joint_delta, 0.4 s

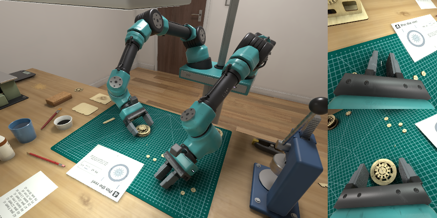R joints 1 68 61 46 51 69, 777 -78 29, 14 80 -58, 98 -18 -1, 76. L joints -2 76 46 42 11 109, 940 127 27, 76 -36 -54, -42 -91 1, 24. Camera 1222 293 503, -71 -43 -55, -53 85 3

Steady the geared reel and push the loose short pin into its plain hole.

R500501500500499499500 L501505495503501496500
